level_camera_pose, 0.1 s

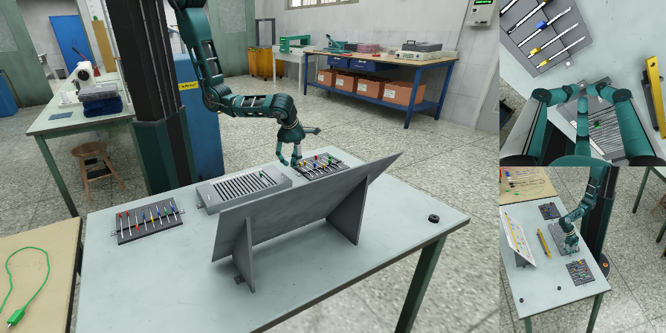R 126 479 896, 0 100 -2, -56 -1 -83, 14, tips 0 -16 152, 13 8 152, -13 8 152. Base. Camera 1375, -3 48 88, 100 6 0
R532620474500600498444499417014t500500500i500500500m500500500 B500500500

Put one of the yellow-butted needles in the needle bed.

R546620478501600499444499417014i499500501
